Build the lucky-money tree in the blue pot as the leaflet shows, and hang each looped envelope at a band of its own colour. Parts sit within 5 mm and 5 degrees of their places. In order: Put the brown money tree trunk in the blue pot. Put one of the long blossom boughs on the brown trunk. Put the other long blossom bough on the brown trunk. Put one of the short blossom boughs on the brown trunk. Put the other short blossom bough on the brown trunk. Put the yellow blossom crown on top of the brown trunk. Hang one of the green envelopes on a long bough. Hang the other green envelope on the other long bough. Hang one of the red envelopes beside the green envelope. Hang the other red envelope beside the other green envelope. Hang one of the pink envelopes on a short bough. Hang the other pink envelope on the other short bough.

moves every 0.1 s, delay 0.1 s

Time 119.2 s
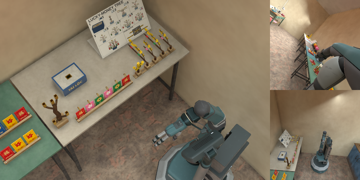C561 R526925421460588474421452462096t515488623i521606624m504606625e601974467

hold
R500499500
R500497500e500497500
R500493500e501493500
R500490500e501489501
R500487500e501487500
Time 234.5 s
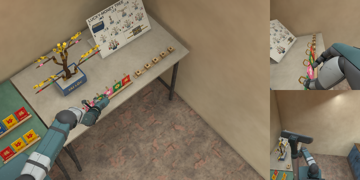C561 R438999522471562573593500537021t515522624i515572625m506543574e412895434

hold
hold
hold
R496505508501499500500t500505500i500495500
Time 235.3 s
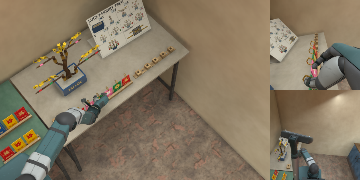C561 R435999527469561573592500539014t516527624i515567625m506543574e410903434

R497507507t500504500i500495500
R498504504t499504500i500495500
R499502501500500500500t499504500i500495500
Rt500504500i501494500
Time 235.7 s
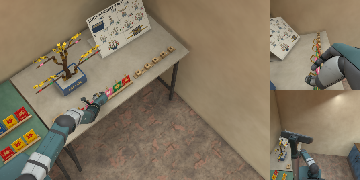C561 R434999530468561572592500540006t515531624i516561626m506543574e409906434

Rt500504500i501494500
Rt500505500i501494500
Rt500505500i500494500
Rt500505500
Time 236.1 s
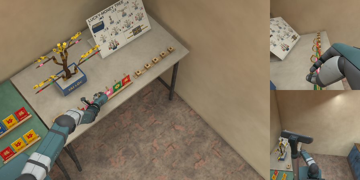C561 R434999530468561572592500540000t515537625i516554626m506543574e409906434

Rt500501499
Rt500504498i501494498m500500499
Rt501508497i502490496m500500497
Rt501511497i502489496
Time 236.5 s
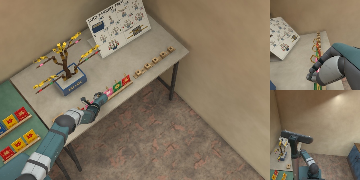C561 R434999530468561572592500540000t515537624i516552626m506543574e409906434

R500498500i502491496m500500497
R500496500m500500497
R500492500m500500497
R499488501t501506498i500493498m500500497
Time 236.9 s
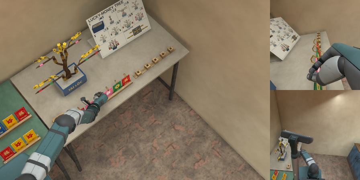C561 R434999530468561572592500540000t515538624i517552625m506543570e409904434

R494486506501500502500t501503499i500496499m500500497
R486487514502500504500m500500497
R472490521503499507500m500501498
R459493525504498510500
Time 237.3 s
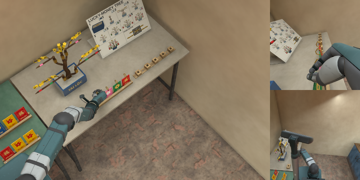C561 R430999534466558573591503541000t515537624i517552626m506543566e406902436

R450494519503498511500
R447494508502497511500t501505498m500500501
R446493495501496509500
R446493484500496507500
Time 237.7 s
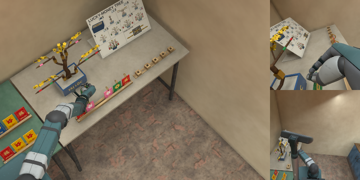C561 R409999541455549575589515544000t515538624i517552626m506544566e396899439

R448494475499495505500
R450495469499494504500t501506499i501494498m500500499
R452495466498494503500t501507498i501493497
R452495465498493502500t501508498i501492497m500501498
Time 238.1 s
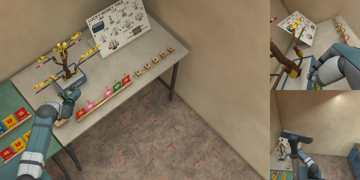C561 R387998530446546570584522550000t515538624i517552626m506544566e387889441

R451496466498492502500t502509497i501491497m500501498
R450496468498492502500t502510497m500501498
R448496472499492502500m500500498
R446495478500491503500i502490496
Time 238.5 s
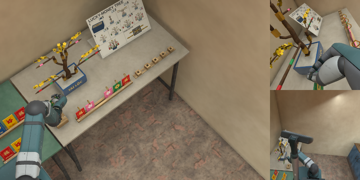C561 R366996517438546563577525558000t515538624i517552626m506545564e376882441

R447493490501492504500
R452490502502494505500t501508497i501492497
R464488511503496504500t501507498i501493498
R477487515503498504500t501504499i500497499m500500501
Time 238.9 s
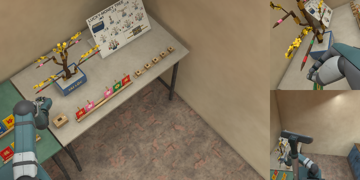C561 R345992514429541557570528566000t515538624i517552625m506545563e366880439

R489492510m500500502
R497497503501500501500m500499503
hold
hold
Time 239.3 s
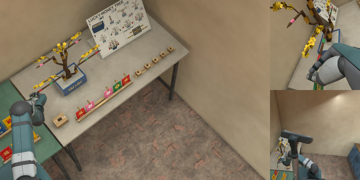C561 R341989518428538558568528567000t515538624i516553626m506544565e365881439

R507500504502500497500
R514500509504500495500
R519500515503502496500
R522500518502503499500
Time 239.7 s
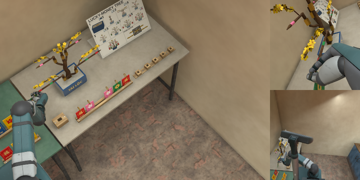C561 R346989522430539560570522568000t515538624i516553626m506544566e367882440

R524499520501504500500
R525500520500505500500
R524500520500504500500
R523501519500504500500
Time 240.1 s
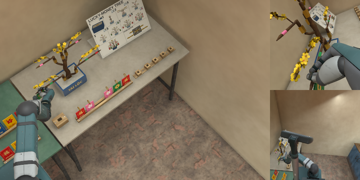C561 R356989530434539564574522563000t515538624i516553626m506544566e373885441

R523500519500504500500
R522500517500504500500
R518502515500503500500
R513502512500502500500
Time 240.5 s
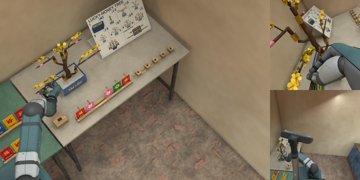C561 R364990537437539567577522560000t515538624i516553626m506544566e377889441

R507502506
hold
R502499500
hold
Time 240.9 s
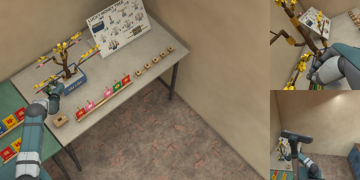C561 R367990539438539568578522559000t515538624i516553626m506544566e378890441

R501500500500500500500
R500500500
Rt500502499i500498499
Rt501500500i500499500
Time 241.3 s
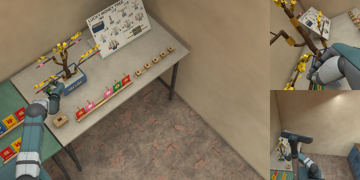C561 R367990539438539568578522559000t515538624i516553626m506544566e378890441

R501499499t500498500i500502500
Rt500496500i499504500
R505495496500501500500t500489500i498515500m500500502
R511490490500502500500t500484500i499519499m500501503
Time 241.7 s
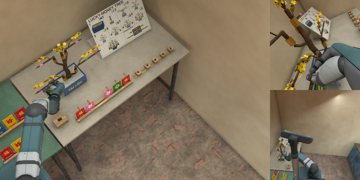C561 R368989539438539568578522558002t515533624i516557626m506544566e379889441

R517489484500502499500t500488500i499515499m500501504
R520492480499502498500t500494500i500507500m500501504
R524501475499502496500m500500502
R530512469499502493500m500500502
